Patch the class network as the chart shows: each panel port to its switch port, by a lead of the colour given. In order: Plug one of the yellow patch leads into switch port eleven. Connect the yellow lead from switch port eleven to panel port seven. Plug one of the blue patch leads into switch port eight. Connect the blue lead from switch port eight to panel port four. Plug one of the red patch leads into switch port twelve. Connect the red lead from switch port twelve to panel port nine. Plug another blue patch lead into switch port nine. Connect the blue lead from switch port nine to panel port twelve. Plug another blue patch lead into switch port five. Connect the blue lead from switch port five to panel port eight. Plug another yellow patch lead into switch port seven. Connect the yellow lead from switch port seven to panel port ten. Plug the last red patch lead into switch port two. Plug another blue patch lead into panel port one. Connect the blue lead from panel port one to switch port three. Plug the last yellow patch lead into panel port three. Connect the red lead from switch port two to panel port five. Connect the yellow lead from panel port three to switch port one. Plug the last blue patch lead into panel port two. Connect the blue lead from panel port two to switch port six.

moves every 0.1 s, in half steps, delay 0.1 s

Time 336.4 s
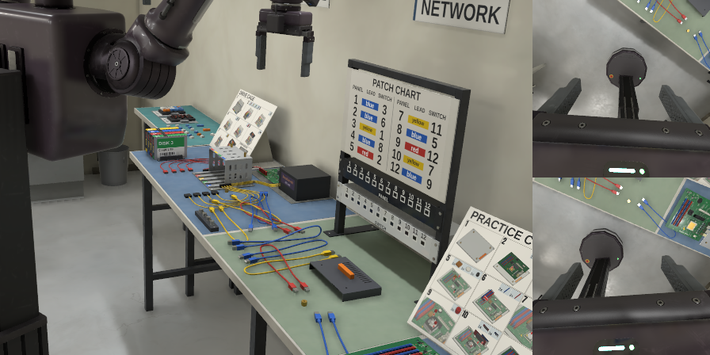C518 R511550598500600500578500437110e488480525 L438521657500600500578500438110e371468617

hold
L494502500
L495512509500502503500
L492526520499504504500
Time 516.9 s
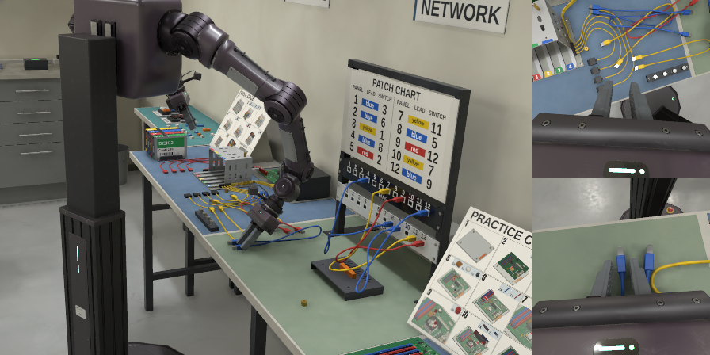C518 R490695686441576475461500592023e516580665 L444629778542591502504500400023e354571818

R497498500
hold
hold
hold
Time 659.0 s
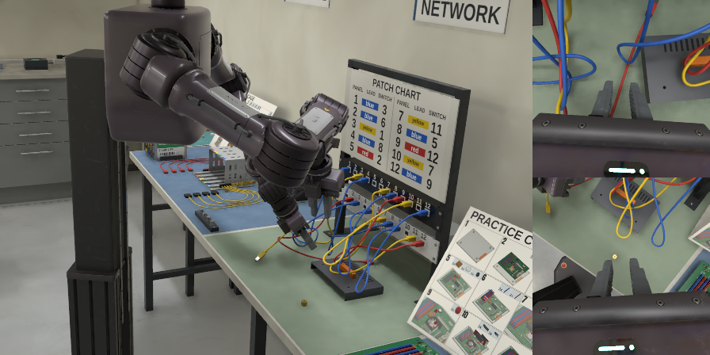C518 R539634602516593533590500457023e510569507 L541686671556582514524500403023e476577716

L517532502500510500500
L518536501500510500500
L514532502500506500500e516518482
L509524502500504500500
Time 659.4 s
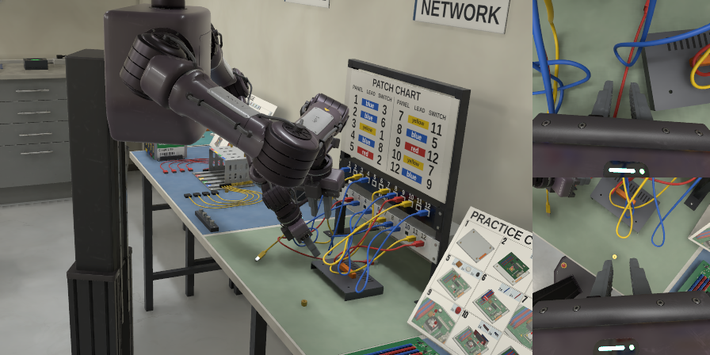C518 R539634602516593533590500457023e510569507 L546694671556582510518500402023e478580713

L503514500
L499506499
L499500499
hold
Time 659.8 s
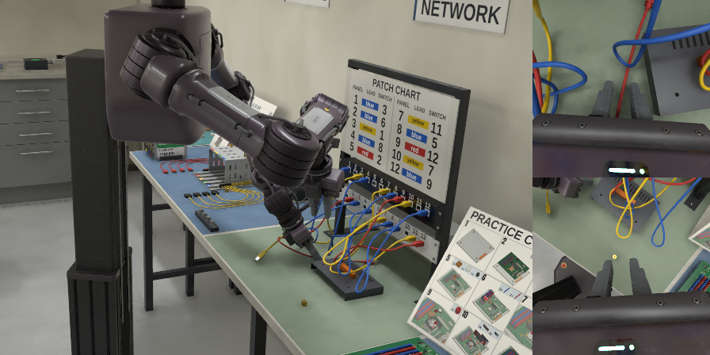C518 R539634602516593533590500457023e510569507 L546696672556582510517500402023e479582712

L499498499500500500477
hold
hold
hold
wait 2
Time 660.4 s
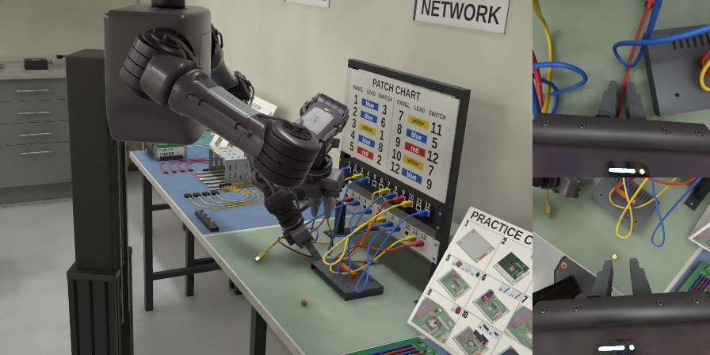C518 R539634602516593533590500457023e510569507 L546696672556582510517500402004e479582712

hold
hold
hold
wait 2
L481496497500506500500
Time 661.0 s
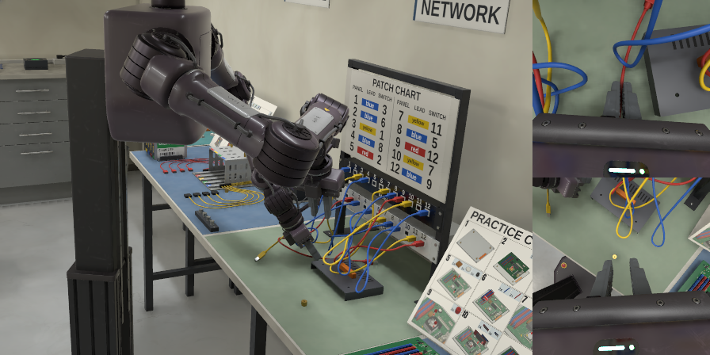C518 R539634602516593533590500457023e510569507 L546696672556582510517500402004e479582712

L463492496500512500500
L452490497500516500500
L446488497501520501500
L442490496500524503500
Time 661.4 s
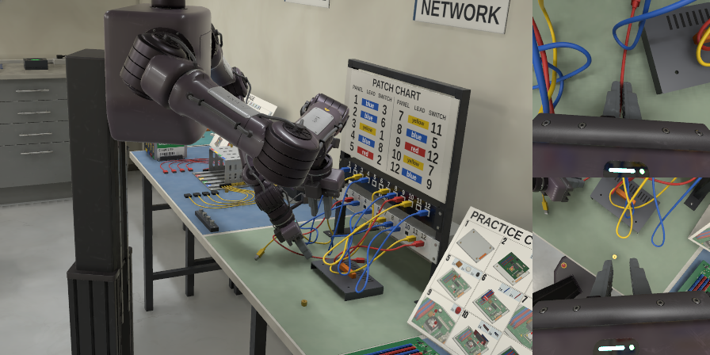C518 R539634602516593533590500457023e510569507 L537694671556583503505500400004e475577716

L435494494500530503500
L430496496500534500500
L432494497500536500500
L432496500501538501500
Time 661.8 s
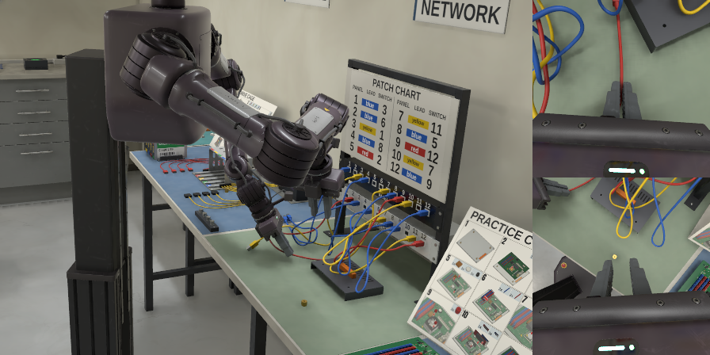C518 R539634602516593533590500457023e510569507 L522693671554583489480500402004e471572720

L439498504500538503500
L452500513500538503500
L464502524501538501500
L473502532501536501500
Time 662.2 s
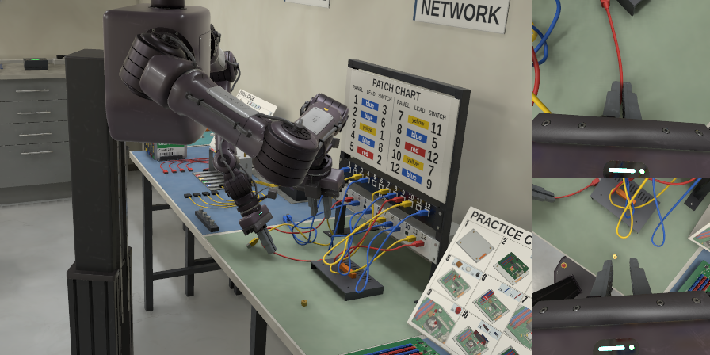C518 R539634602516593533590500457023e510569507 L512693674548584475453500412004e468566723

L478502536500536503500
L479502535501538501500
L479502535503538503500
L479502535503538503500
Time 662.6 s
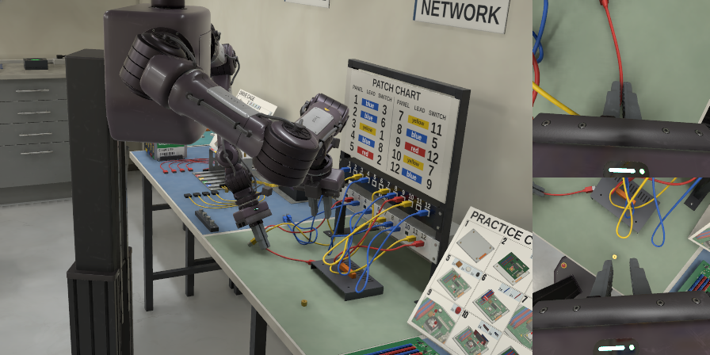C518 R539634602516593533590500457023e510569506 L507694682537585463429500429004e468561724

L480502536501536501500
L479502535501536501500
L479502532504534501500e511494499
L484502526503526500500
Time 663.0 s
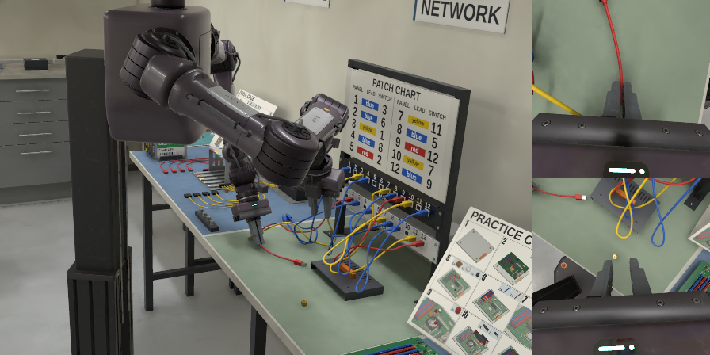C518 R539634602516593533590500457023e510569506 L502694690525586456413500451004e469559725

L491500516501518501500
L492500506501510501500
hold
hold
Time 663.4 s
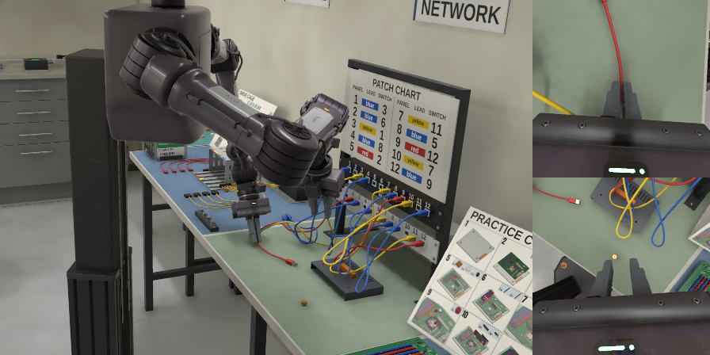C518 R539634602516593533590500457023e510569506 L501695692520587454409500459004e469559725

hold
L499498499500500500519
hold
L499498499
hold
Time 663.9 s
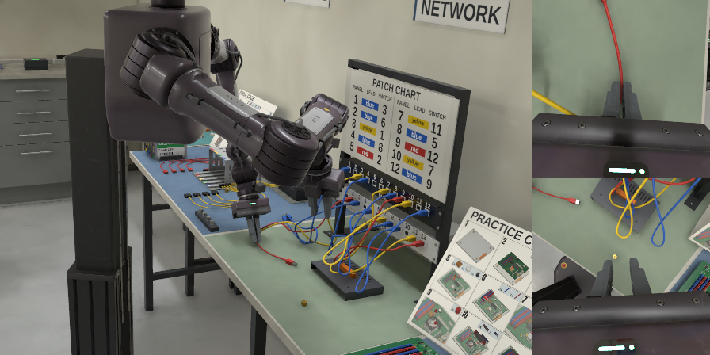C518 R539634602516593533590500457023e510569506 L501695692520587454409500459004e469559725

hold
hold
hold
hold
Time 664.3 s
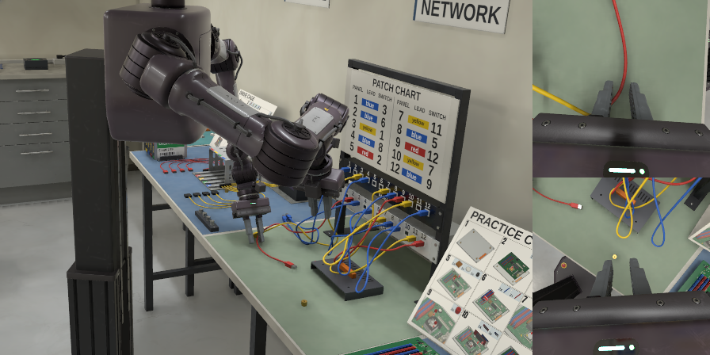C518 R539634602516593533590500457023e510569506 L501695692520586454409500459023e469559725

L499488499
L498470496
L508460488499496499500
L517460475499492499500
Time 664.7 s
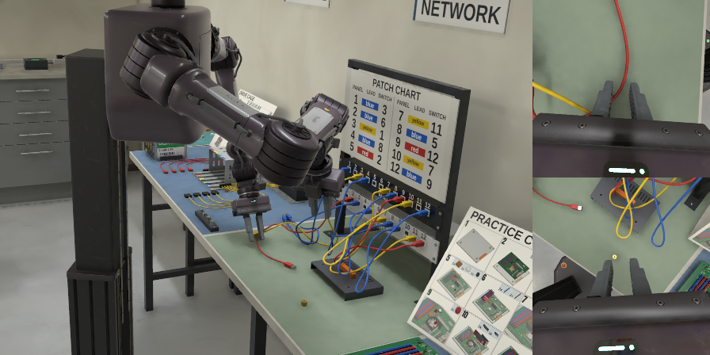C518 R539634602516593533590500457023e510569506 L502691692521586454409500459023e467555726

L531466460497488497500
L542474449494486497500
L545480441494484497500
L547480440494482497500
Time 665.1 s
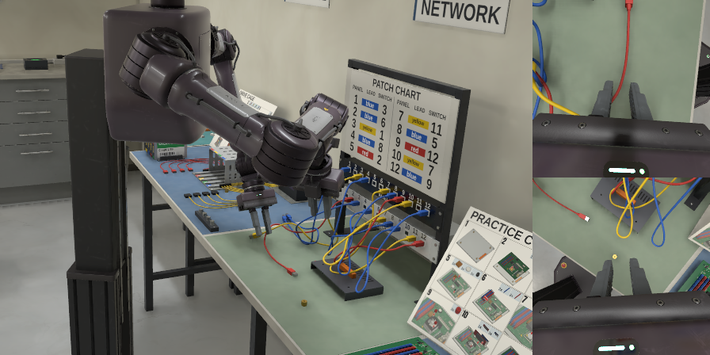C518 R539634601516593533590500457023e510569506 L510684683526585454413500450023e467553726

L547480440496482496500
L547480443496482496500
L539484452497484497500
L528488463499490499500
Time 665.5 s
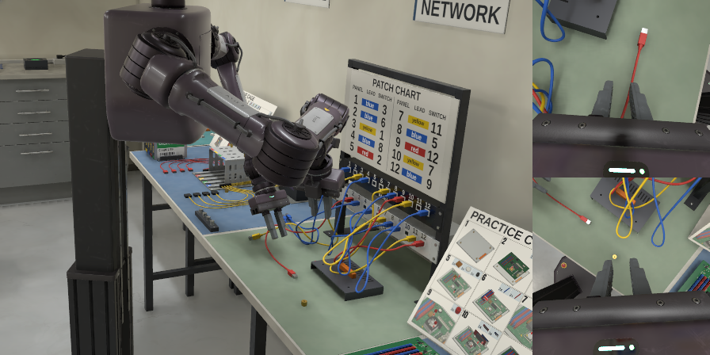C518 R539634601516593533590500457023e510569506 L520680670535582455421500439023e470556725

L515492478499494499500
hold
hold
hold
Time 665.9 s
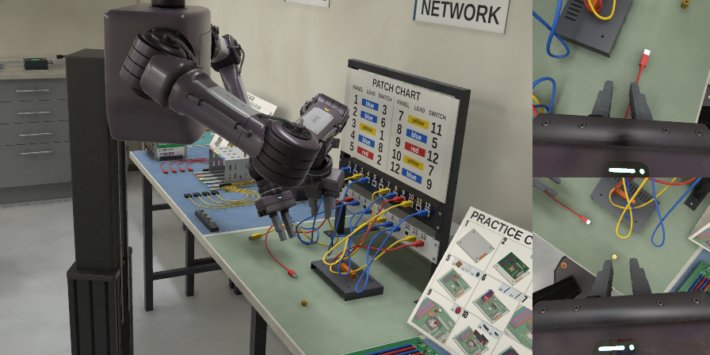C518 R539634602516593533590500457023e510569507 L523679667537582456424500435023e470557725

hold
L499510477500508500500
L501522457500516500500
L503526446500518500500
L503530443500520500500e536538479
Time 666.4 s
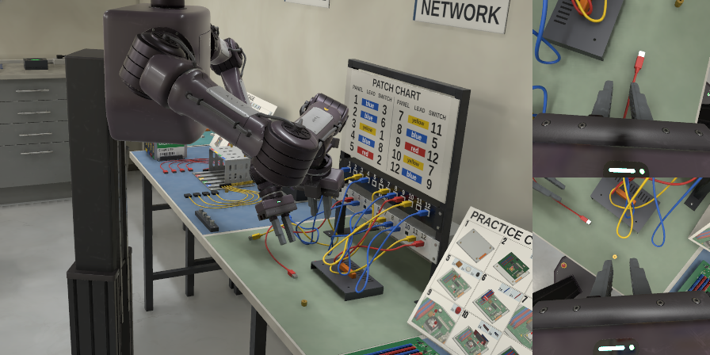C518 R539634602516593533590500457023e510569506 L524683661533582453419500442023e474562723

L502530442501522499500
L500530446501520499500
L500532459500514500500
L499534475501508501500
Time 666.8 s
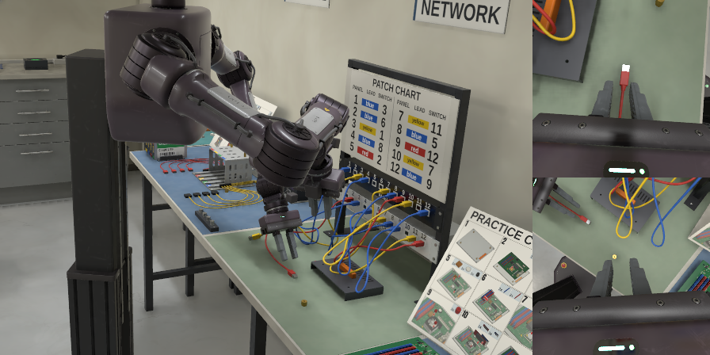C518 R539634601516593533590500457023e510569507 L525690649526581448411500455023e481571717

L499528489
L498520496
hold
hold
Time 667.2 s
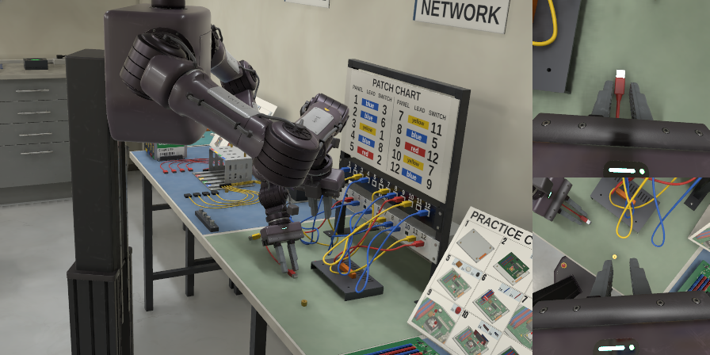C518 R539634602516593533590500457023e510569507 L525696647525582448410500457023e482574715

L499498499500500500477
hold
hold
hold
hold
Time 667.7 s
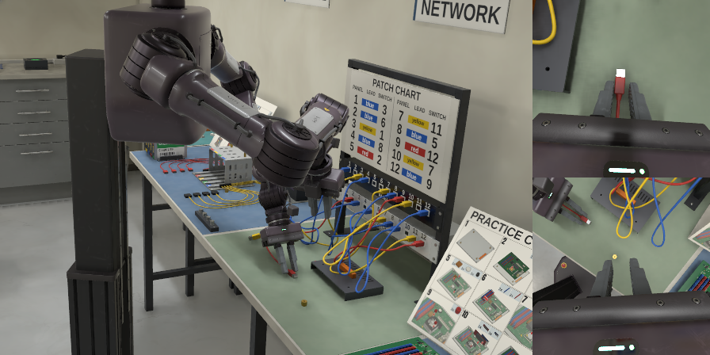C518 R539634602516593533590500457023e510569507 L525696647525582448410500457014e482574715

hold
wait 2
L494474503
L492448506
L496430510500494500500
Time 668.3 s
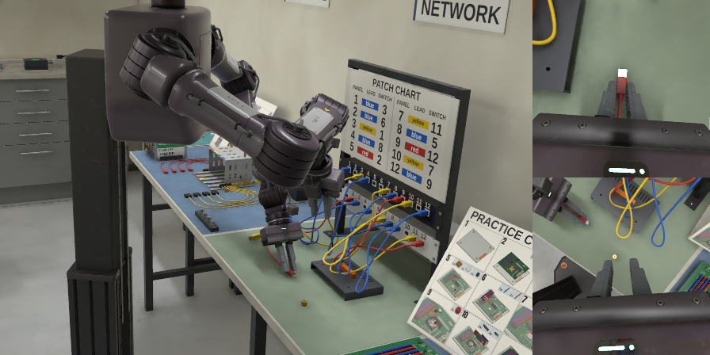C518 R539634602516593533590500457023e510569507 L524692647525582448410500457013e481570718

L499422513499486499500
L504420517499476499500
L511420521500468500500
L515418522500466500500
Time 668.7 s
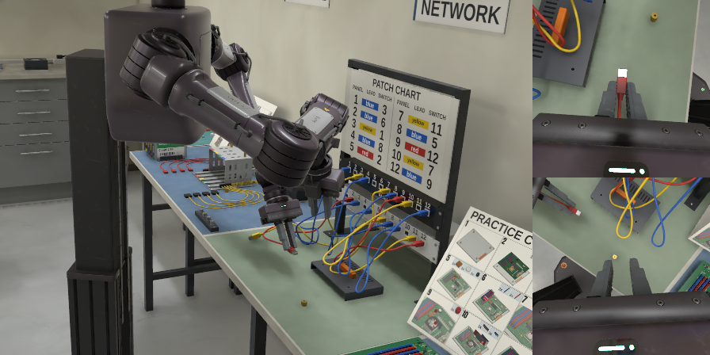C518 R539634602516593533590500457023e510569507 L525675651532582452417500444013e473558724

L515418522500464500500
L515418522500462500500
L514418523499462499500
L514418523499462499500
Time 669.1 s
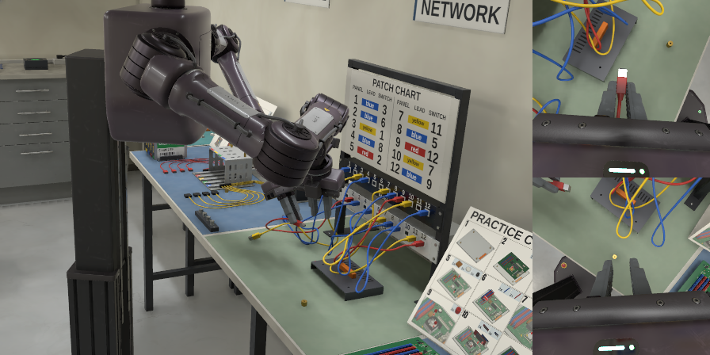C518 R539634602516593533590500457023e510569506 L529657657544582463436500423013e465546727

L515420522500464500500
L518428519500464500500
L522436517500462500500
L532454516500462500500
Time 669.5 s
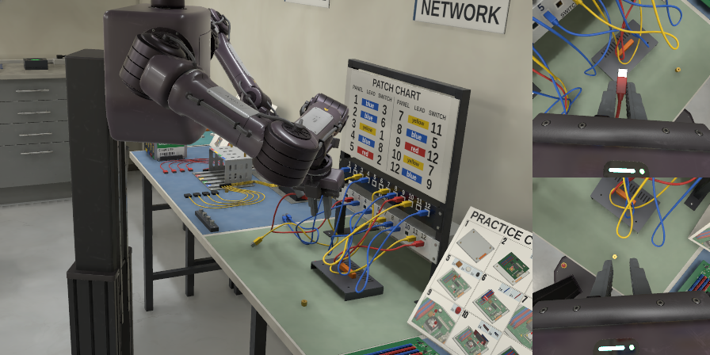C518 R539634602516593533590500457023e510569506 L533640662553582477461499408013e459538728

L539470514501464499500
L544480511500464500500
L546486509500462500500
L546488509500462500500
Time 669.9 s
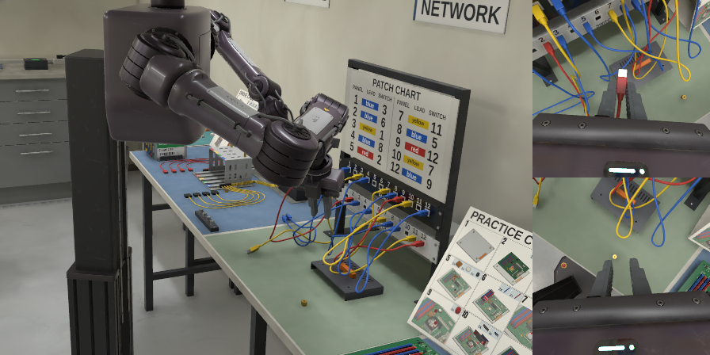C518 R539634602516593533590500457023e510569507 L543634665557582493488499401013e464543728

L546486509500462500500
L543484509500462500500e569534481
L544486511500462500500e574534475
L547486511500464500500
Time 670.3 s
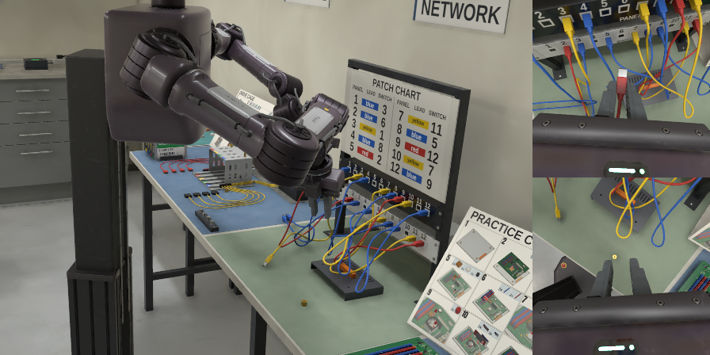C518 R539634602516593533590500457023e510569507 L553631668557582510517499402013e478551724

L544494511501466501500
L546506512501474501500
L545522514500482500500
L542532517
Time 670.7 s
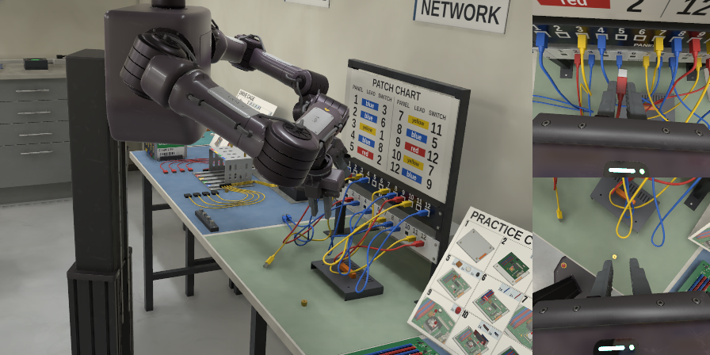C518 R539634601516593533590500457023e510569507 L564632671553582522539500408013e490557718

L538534518
L530522514
L525510512
L519502506
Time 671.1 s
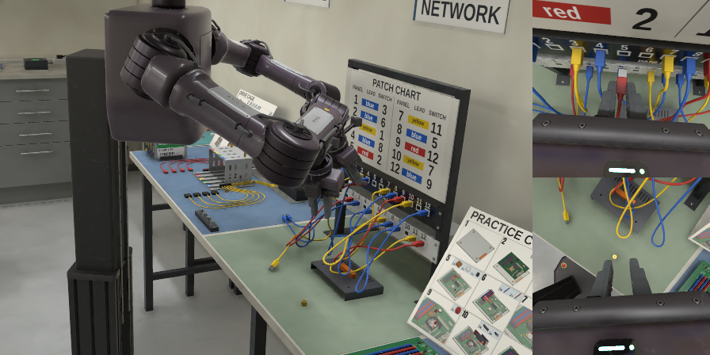C518 R539634602516593533590500457023e510569507 L573638675552582523541500409013e491559717

L511498502
hold
L499498499
hold
